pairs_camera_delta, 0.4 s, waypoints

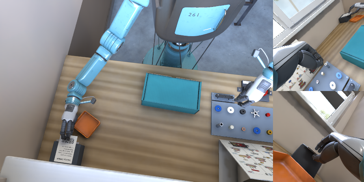R -295 196 874, -11 98 15, -5 15 -99, 19, tips 15 30 124, 21 64 125, 4 63 125. L 409 34 804, -19 37 91, 48 -77 42, 0, tips 15 -41 124, 21 -51 125, 4 -49 124. Base. Camera 969, 0 -33 -94

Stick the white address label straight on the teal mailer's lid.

R: position x=+0 y=+0 z=+0 grip=-13 thumb thumb_x=+0 thumb_y=+5 thumb_z=+0 index index_x=+0 index_y=-8 index_z=+0 middle middle_x=+0 middle_y=-8 middle_z=+0 | L: position x=+0 y=+0 z=+0 thumb thumb_x=+1 thumb_y=-3 thumb_z=-1 index index_x=+0 index_y=+3 index_z=-1 middle middle_x=+0 middle_y=+1 middle_z=+0 | base forward=+0 left=+0 turn_left=+0.0
